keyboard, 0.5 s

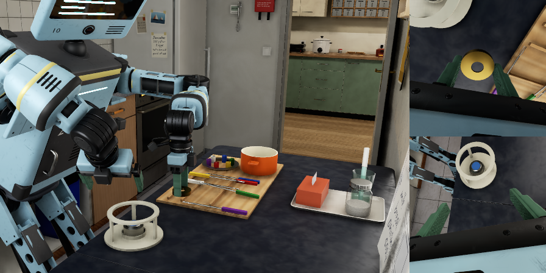R -204 384 941, 4 79 61, 100 0 -7, 110. L -61 502 1210, 2 100 0, 25 -1 97, 57. Base. Camera 1369, 1 27 96, 100 -2 0

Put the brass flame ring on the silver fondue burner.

L> a107 r14 s72 e17 x8
